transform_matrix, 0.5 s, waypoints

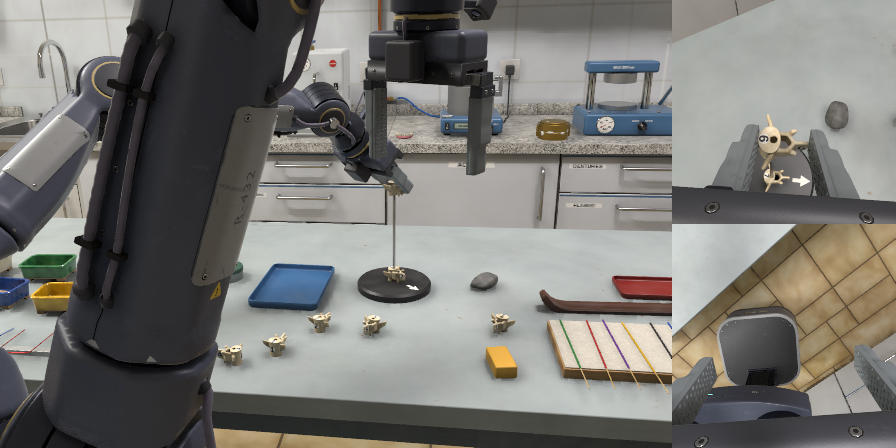R 443 -183 365, 0 0 -100, 0 -100 0, 110. L 795 122 209, 73 -8 -68, -11 -99 0, 39. Camera -86 -553 506, 69 65 -32, 68 -74 -3
right matrix: 1.000 0.000 -0.002 0.443 0.000 -1.000 -0.001 -0.183 -0.002 0.001 -1.000 0.365; gripper: 0.110
left matrix: 0.674 -0.106 0.731 0.795 -0.074 -0.994 -0.076 0.122 0.735 -0.003 -0.678 0.209; gripper: 0.039

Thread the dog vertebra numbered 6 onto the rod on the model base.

right matrix: 1.000 0.000 -0.001 0.443 0.000 -1.000 -0.001 -0.184 -0.001 0.001 -1.000 0.365
left matrix: 0.675 -0.107 0.730 0.794 -0.074 -0.994 -0.077 0.122 0.734 -0.002 -0.679 0.148; gripper: 0.029
